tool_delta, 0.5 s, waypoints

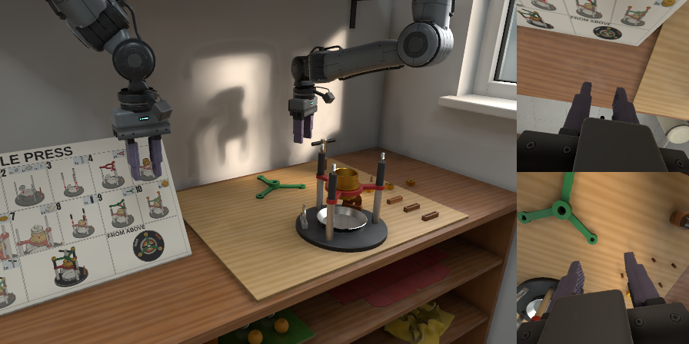R 137 336 1186, 0 100 0, 52 0 85, 54. L -218 267 709, 0 100 0, 86 0 51, 30. Base. Camera 505, 0 36 93, 100 1 0

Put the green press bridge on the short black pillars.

R564430604500500500500 L500500500 B500500500
